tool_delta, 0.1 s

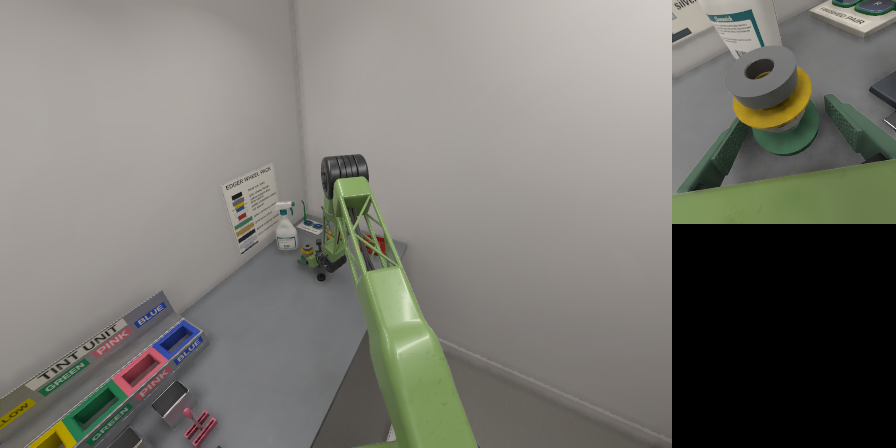R -145 835 953, -56 50 66, 77 0 64, 104. Head -7 33. Camera 851, 0 55 83, 100 0 0

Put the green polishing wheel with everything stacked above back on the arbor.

R500500503500500500501
